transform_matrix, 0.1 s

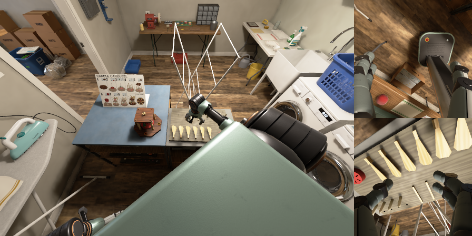R 403 -430 970, 3 -11 -99, 89 46 -2, 70, tips 0 -44 145, 12 43 146, -12 43 146. L 225 255 1011, 0 4 -100, -3 -100 -4, 126, tips 0 75 145, 12 -74 147, -12 -74 147. Base. Camera 109 -45 1684, 45 -35 -82, -61 -79 0
right matrix: -0.462 0.886 0.034 0.403 0.879 0.463 -0.114 -0.430 -0.117 -0.023 -0.993 0.970; gripper: 0.070; thumb: 0.000 -0.044 0.145; index: 0.012 0.043 0.146; middle: -0.012 0.043 0.146
left matrix: 1.000 -0.027 0.004 0.225 -0.027 -0.999 0.041 0.255 0.003 -0.041 -0.999 1.011; gripper: 0.126; thumb: 0.000 0.075 0.145; index: 0.012 -0.074 0.147; middle: -0.012 -0.074 0.147
base: 0.000 0.000 0.000

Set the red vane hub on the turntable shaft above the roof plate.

right matrix: -0.352 0.936 0.015 0.367 0.925 0.350 -0.148 -0.461 -0.144 -0.038 -0.989 0.951
